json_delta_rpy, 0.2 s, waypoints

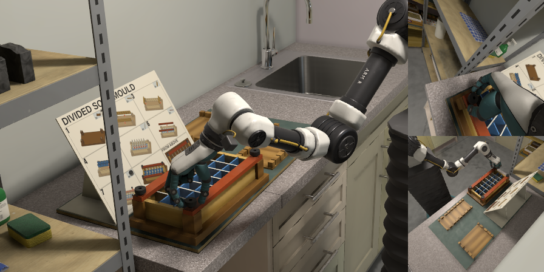R 571 -361 114, -1 -1 -100, 78 -63 0, 32, tips 15 23 124, 24 70 126, 6 70 125, -9 40 65, -21 39 59. Base. Camera 1407 628 815, -62 -68 -39, -73 69 -6

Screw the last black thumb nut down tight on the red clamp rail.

{"arm": {"position": {"x": 1.3, "y": 0.9, "z": 0.0}, "rotation": {"roll": 0.1, "pitch": -0.5, "yaw": 30.0}, "grip": 0.32, "thumb": {"thumb_x": 0.0, "thumb_y": 0.8, "thumb_z": 0.0}, "index": {"index_x": -0.1, "index_y": 0.0, "index_z": 0.0}, "middle": {"middle_x": 0.0, "middle_y": 0.1, "middle_z": 0.0}, "ring": {"ring_x": -0.1, "ring_y": 0.1, "ring_z": 0.4}, "little": {"little_x": 0.0, "little_y": 0.0, "little_z": 1.0}}, "base": {"forward": -0.1, "left": 0.0, "turn_left": 0.0}}
